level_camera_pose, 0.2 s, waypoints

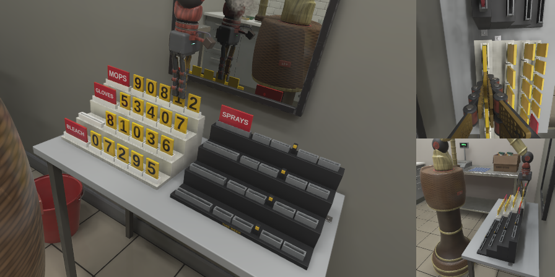R -44 312 841, -1 100 2, -50 1 -86, 5. Base. Camera 1272, 7 49 87, 99 -13 0
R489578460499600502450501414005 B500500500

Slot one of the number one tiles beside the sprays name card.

R489574460499600502450501414000
